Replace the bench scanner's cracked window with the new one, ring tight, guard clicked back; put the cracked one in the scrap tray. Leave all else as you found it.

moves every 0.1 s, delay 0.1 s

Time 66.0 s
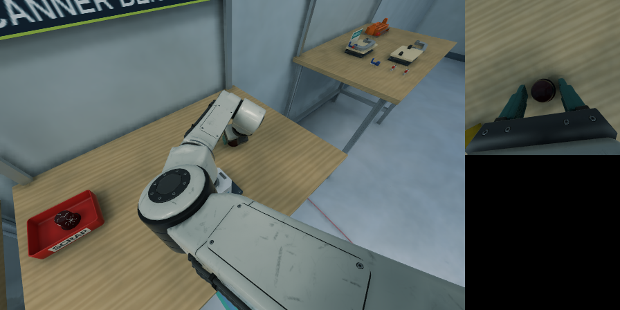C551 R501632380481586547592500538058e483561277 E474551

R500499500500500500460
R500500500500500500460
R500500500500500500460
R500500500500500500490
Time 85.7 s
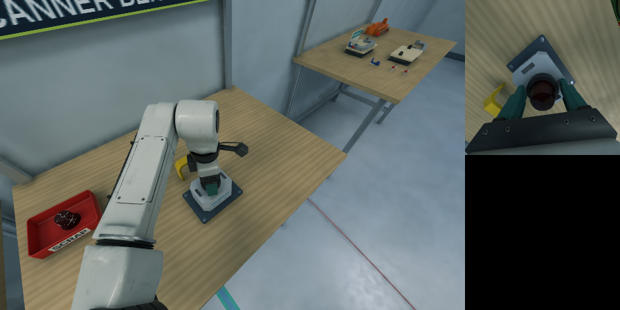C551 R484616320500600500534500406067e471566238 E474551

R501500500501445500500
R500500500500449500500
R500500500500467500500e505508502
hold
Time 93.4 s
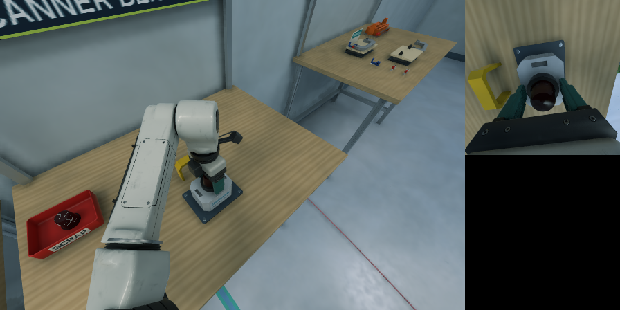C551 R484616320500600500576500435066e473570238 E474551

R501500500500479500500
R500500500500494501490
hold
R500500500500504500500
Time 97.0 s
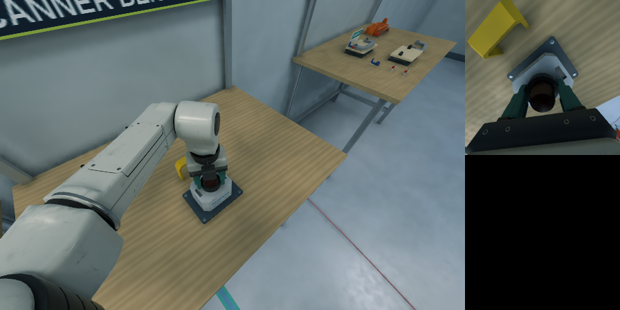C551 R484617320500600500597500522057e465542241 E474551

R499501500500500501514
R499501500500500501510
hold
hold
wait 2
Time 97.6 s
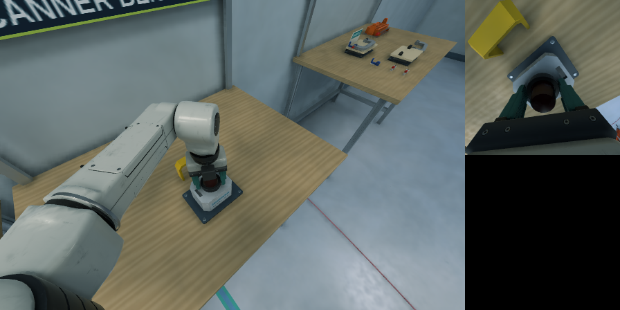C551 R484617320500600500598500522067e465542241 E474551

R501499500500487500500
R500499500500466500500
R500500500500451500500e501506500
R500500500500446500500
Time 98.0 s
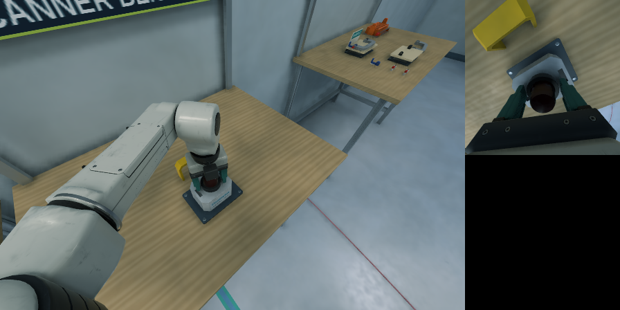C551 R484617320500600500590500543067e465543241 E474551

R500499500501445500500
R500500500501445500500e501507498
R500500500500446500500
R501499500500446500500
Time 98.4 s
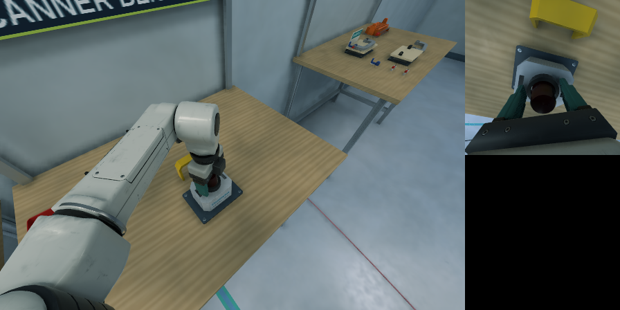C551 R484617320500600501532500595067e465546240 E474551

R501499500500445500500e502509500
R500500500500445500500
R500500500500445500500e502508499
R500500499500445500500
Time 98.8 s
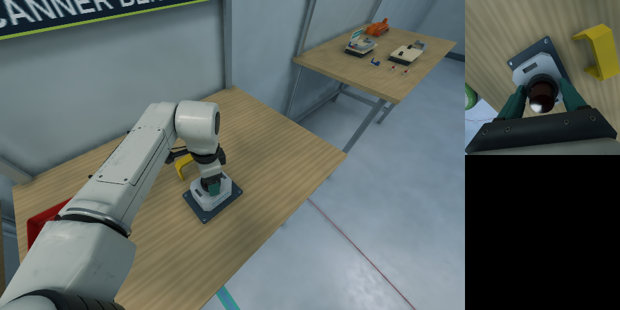C551 R484617320500600500454500589067e466550239 E474551

R500499500501445500500
R500500500501445500500e503512498
R500500500500446500500
R501500500500446500500e503510500
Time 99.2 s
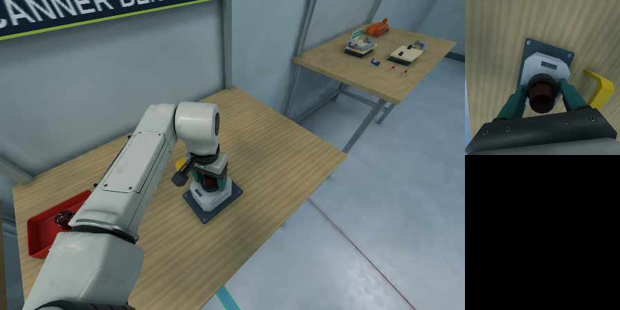C551 R484617320500600501404499528067e467555238 E474551

R500500500500445500500
R500500500500445500500
R500500500500445500500e505514500
R501500500500445500500
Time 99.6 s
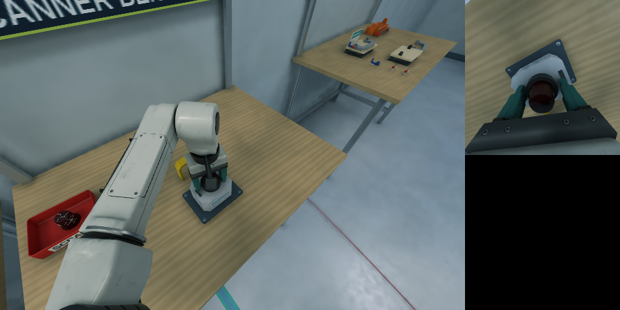C551 R484617320500600500413500450067e469560238 E474551

R500499500501445500500e505513499
R500500500501446500500
R500500499500446500500
R501500500500445500500e507515501
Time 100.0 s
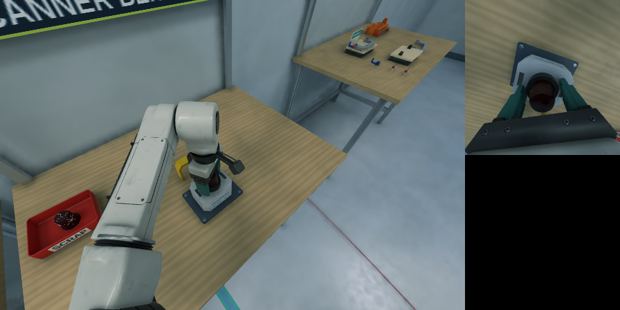C551 R484617320500600501475500403067e471566238 E474551

R501499500500445500500e502504501
R500499500500445500500e501501500
R499500500501445500484
R500500500501446500500e508515501
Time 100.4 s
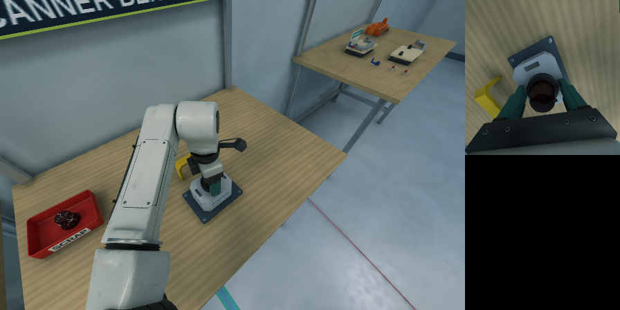C551 R484617320500600500553500415067e473570238 E474551

R501500500500458500500
R500499500500479500500
R500500500500494500500
hold
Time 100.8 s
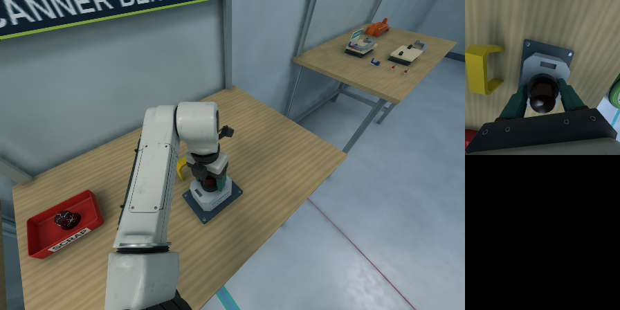C551 R484617320500600500591500458059e476575239 E474551

R500500500500500500490
R500500500500500500490
R500500500500511500500
R499500500500531501500e493488499
R499500500500545501500
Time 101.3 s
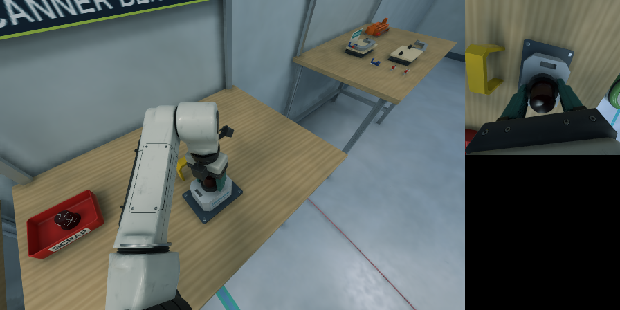C551 R484617320500600500589500454058e476575239 E474551

R499500500500549501500
R499500500500550501500e492484499
R499500500500550501500
R499500500500550501500
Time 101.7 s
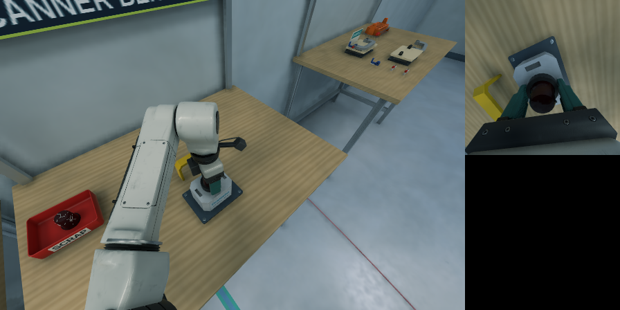C551 R484617320500600500539500408058e472568238 E474551

R499500500500550501500e494485500
R499500500500550501500
R499500500500550501500e494484501
R499500500500551501500
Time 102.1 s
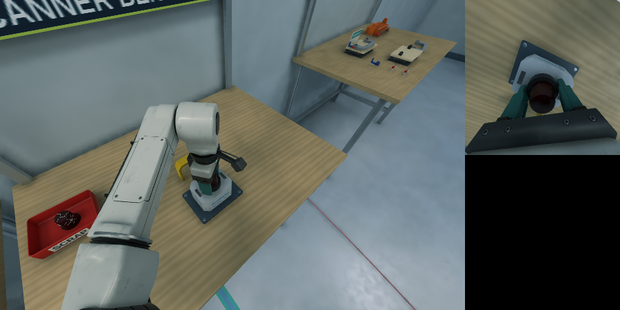C551 R484617320500600500468500405058e470563238 E474551

R499500500500551501500
R499500500500550501500e496487502
R499500500499550501500
R499500500499550501500
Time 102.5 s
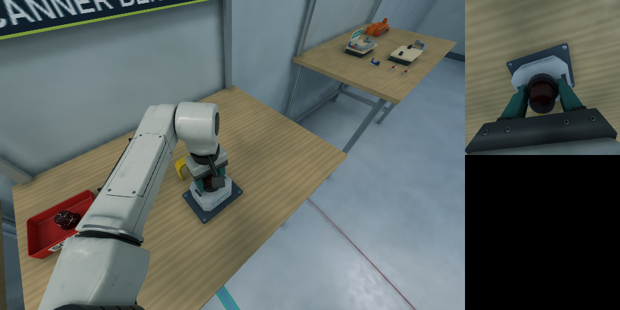C551 R484617320500600501413501451058e468557238 E474551

R499500500500550501500e497488503
R499500500500544501500
R499500500500533501500
R499500500500526501500
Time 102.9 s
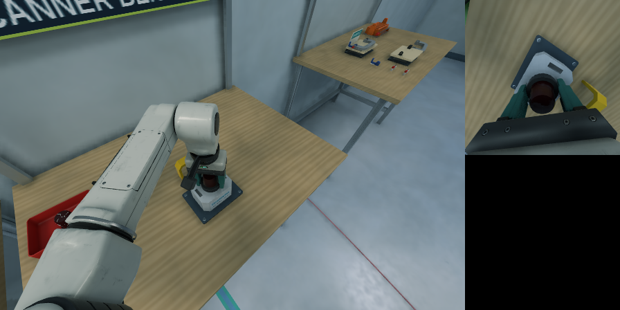C551 R484617320500600500402500519058e467553239 E474551

R499500500500524501500
R499500500500525501500e498491502
R499500500500525501500
R499500500500524501500
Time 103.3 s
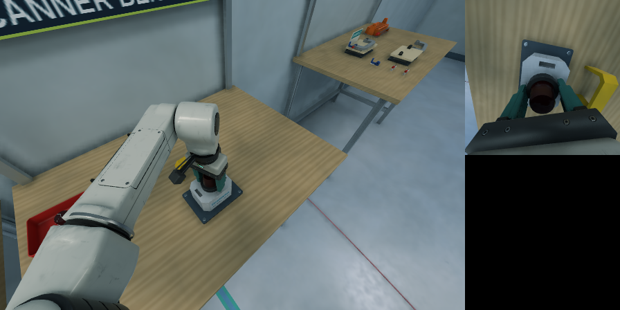C551 R484618320500600500413500550059e466551239 E474551

R499500500500524501500
R499500500500518501500
R500500501500511500500
R500500501
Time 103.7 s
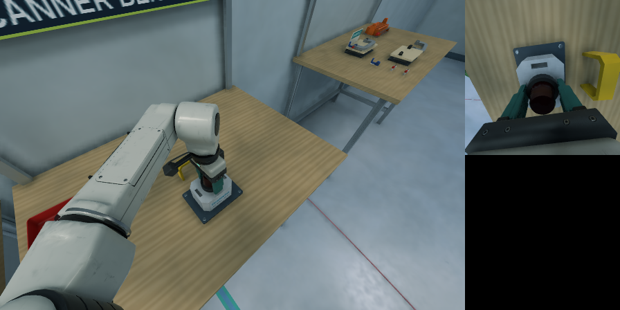C551 R484618319500600500431500573058e466549239 E474551

hold
hold
R500500501500503501514
R500500501500503501512
hold
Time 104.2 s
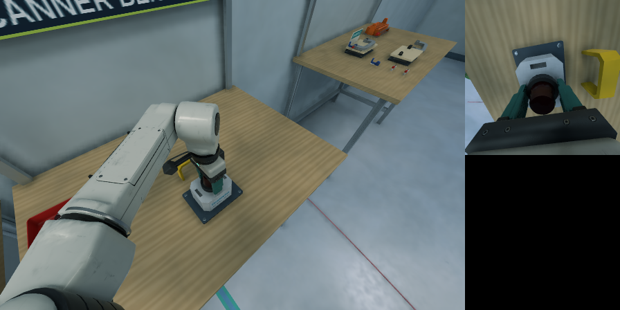C551 R484618319500600500433500575058e466549240 E474551

hold
hold
hold
R501497500501496499500
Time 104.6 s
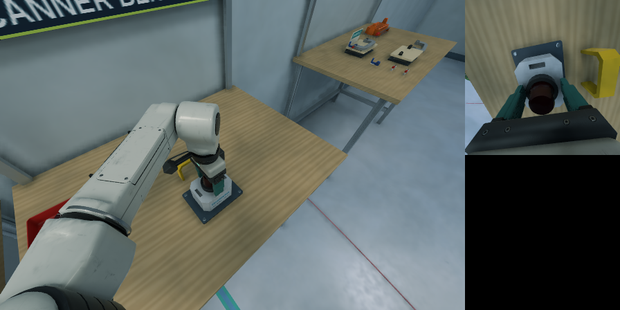C551 R484618320499600500435500576070e466549240 E474551

R501492500502488498500
R501486500502478497500
R501481500502467495500e499499492
R502477501503460494500e499499490
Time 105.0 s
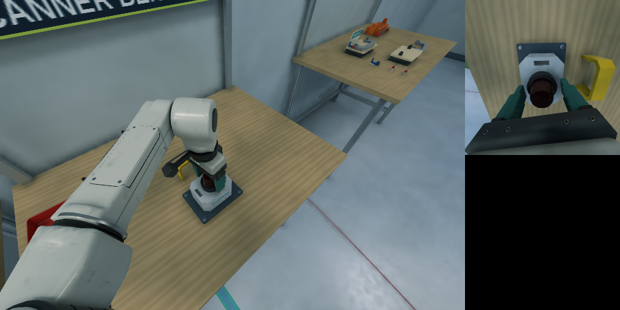C551 R484613320502600503419500559070e466549238 E474551

R502475501502457493500e499500490
R501477502501457492500e500503492
R499479503500456491500e500503493
R496484505500456490500e501505495
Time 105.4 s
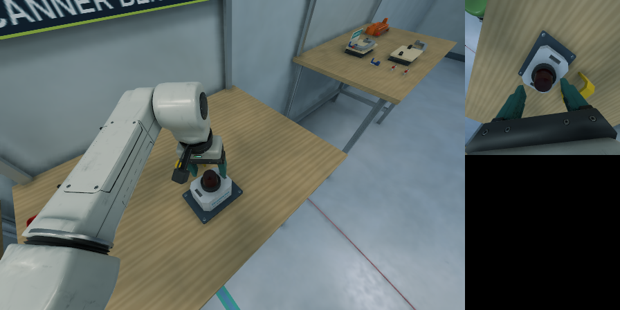C551 R484604321510599509400510500070e466549234 E474551

R492490507499457489500e501505496
R488497510498457489484
R485502513497457488500
R483506514496457487500
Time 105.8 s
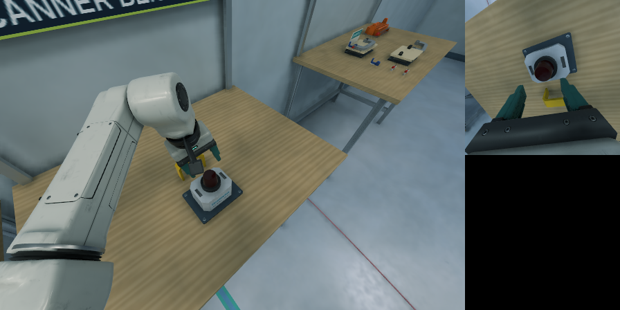C551 R480600324518597516423523441070e466552233 E474551

R482506514496458487500e503510506
R482506515495458487500e503507507
R482506515494458486500e503507509
R482507515493459485500e504508510
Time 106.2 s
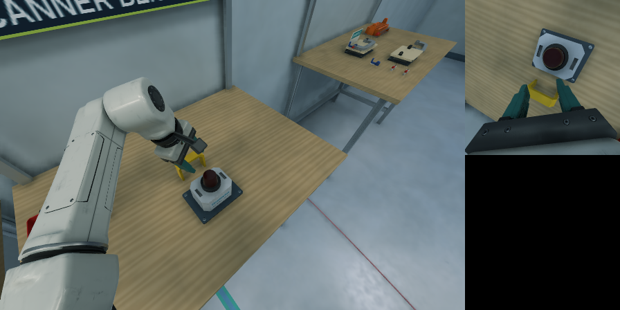C551 R473603330525594522478528406054e468556236 E474551

R482507514492459484500e504508511
R482506514492460484500e503506512
R483506514492462484500e503505512
R485505512493469487500
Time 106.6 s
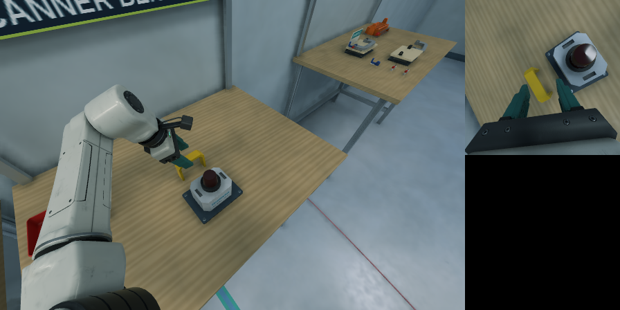C551 R465606336533590528540514409054e469559240 E474551

R490503508494478490500
R494502504496487494500
R497501502499494497500
R499500501500498499500
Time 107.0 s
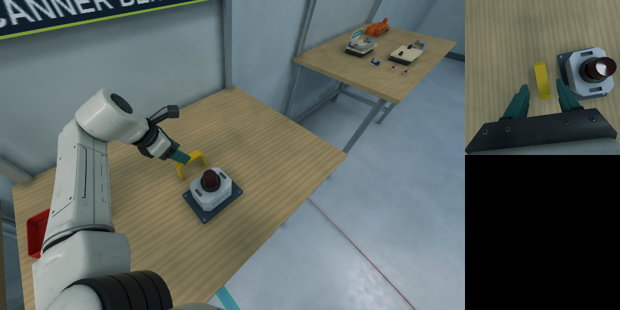C551 R461607340536588531565500424054e470560245 E474551

R500500500500499500500
hold
hold
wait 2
R503506502
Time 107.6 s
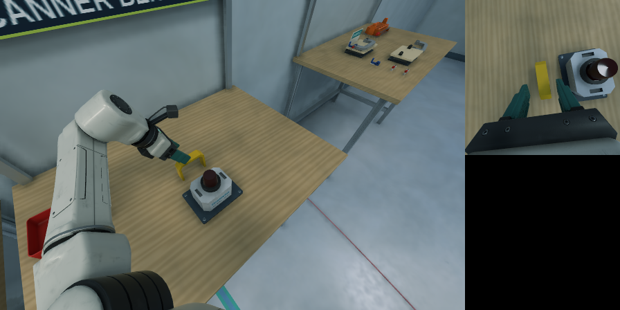C551 R461607340536588532566500425054e470561245 E474551

R507513505
R509518507
R508517506500501501487
R507515505
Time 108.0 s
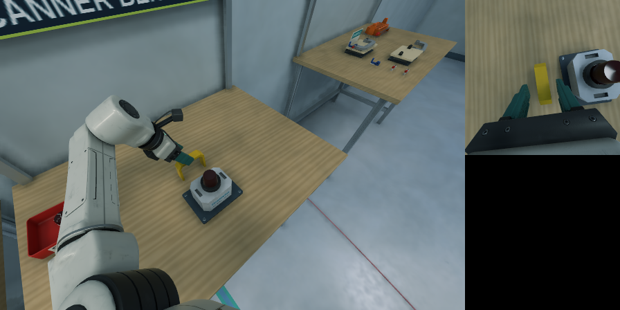C551 R463612341536588531566500425054e472563246 E474551

R505512504500500500500
hold
R501502501
hold
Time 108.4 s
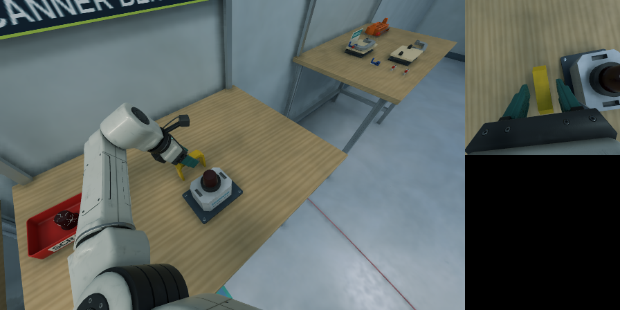C551 R465617343536588531566500425054e473566247 E474551

R500500500500500500460
R500499500500500500460
R500499500500500500467
hold
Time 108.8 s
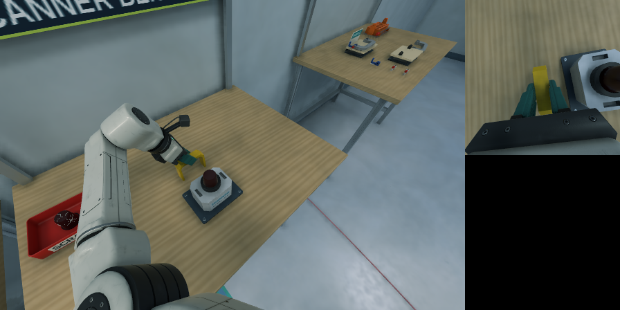C551 R465617343536588531566500425028e473566248 E474551

hold
hold
R500490500
R500478500e495488497
R500464499e492481497
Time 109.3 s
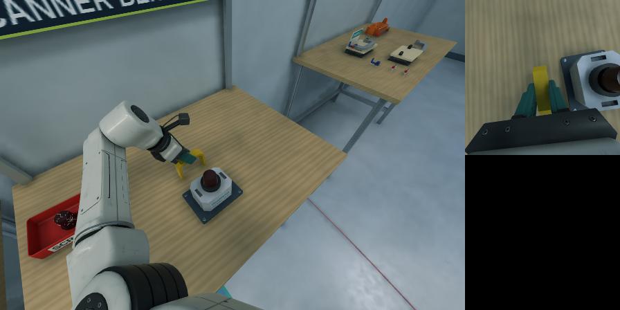C551 R465615343536588531566500425027e473565248 E474551

R502455498e491478496
R507454492e491481489
R514460484
R524475472
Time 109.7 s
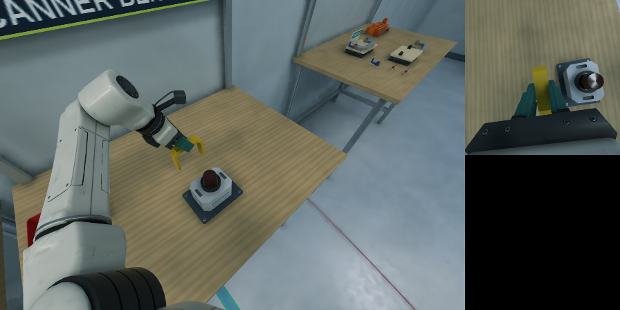C551 R467597341535588531566500425027e469557245 E474551

R530490464
R532503462e503516460
R530509465e505515464
R523511474e505513473
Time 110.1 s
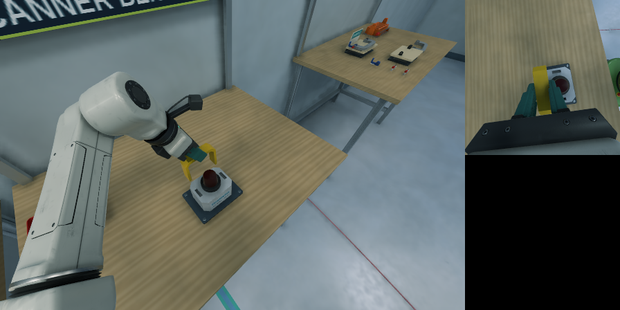C551 R479594327535588532566501425027e469560230 E474551

R515510484
R507506492
R503503496
hold
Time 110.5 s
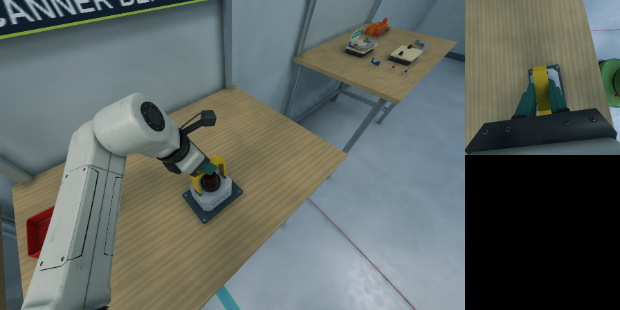C551 R485597320536588531566500425027e470564222 E474551

hold
hold
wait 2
R502502498505499505500
R504504495510499509500
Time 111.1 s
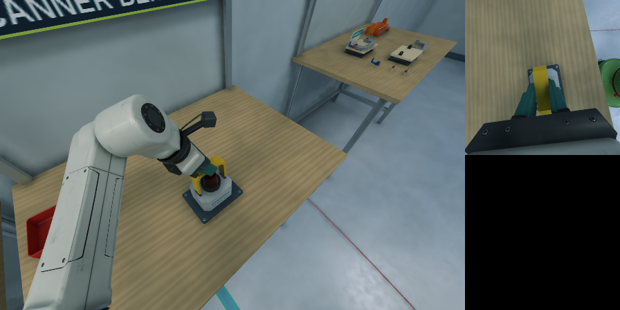C551 R485597320535588532566501425027e470564222 E474551

R504505495510500508500
R503505497507500505500
R502504499503500503500
R501503499501500501500
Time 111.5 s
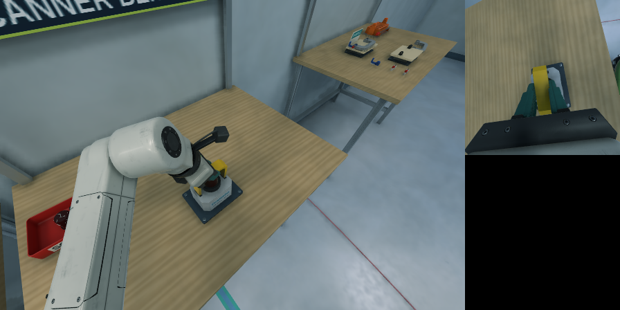C551 R486600319526587543565517426027e474569214 E474551

R501502498
R502501497
R502500498499500499500
R501500499497500498500
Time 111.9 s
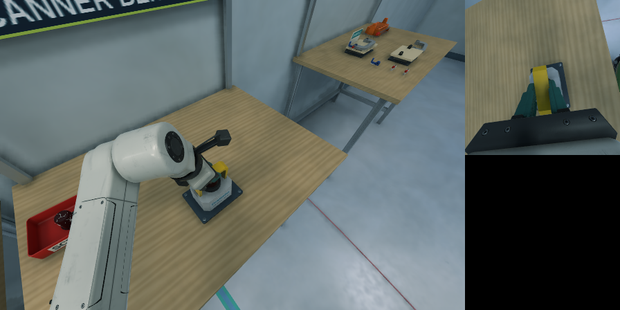C551 R487600318525587543565518426027e474570213 E474551

R499500501495500496500
R498501503493500494500
R497502504491500492500
R497502504492500493500
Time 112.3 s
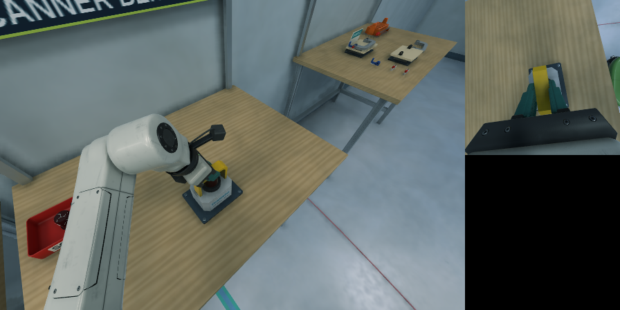C551 R486601319531588537566508425027e473569216 E474551

R498503503495500496500
R499504501
R499504501e499498501
R500504501
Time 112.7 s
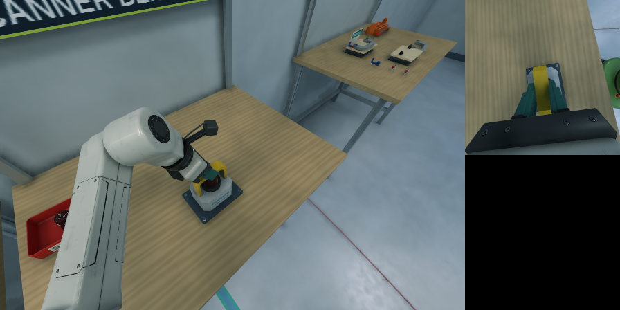C551 R485602320535588532566501425027e472568221 E474551

hold
R500502500
R500502500500500500500
hold
hold
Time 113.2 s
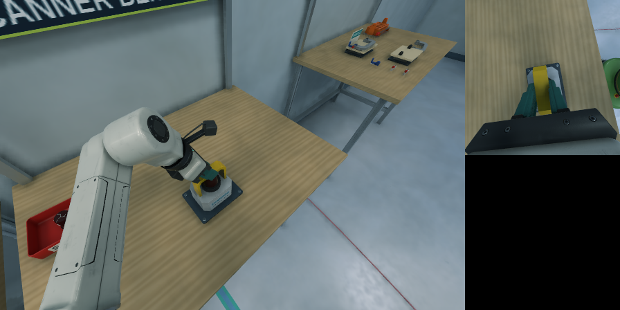C551 R485603320536588531566500425027e472567221 E474551

R501500500
R501497500
hold
hold
R500497500500500500515
R500497500500500500513
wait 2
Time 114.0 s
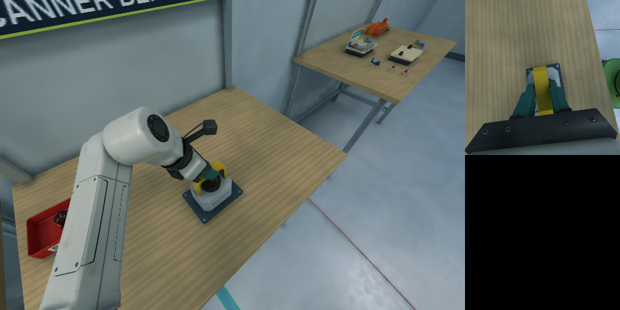C551 R485602320536588532566500425036e472567221 E474551

hold
hold
R500495499500500500520
R499486498
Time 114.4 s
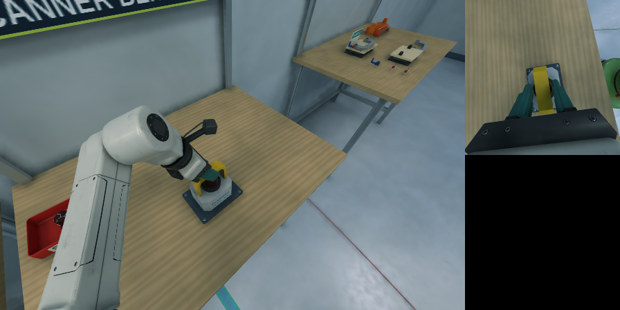C551 R485602320536588531566500425040e472567222 E474551

R498474495
R499462492
R505458486e493479491
R514463480e495482485
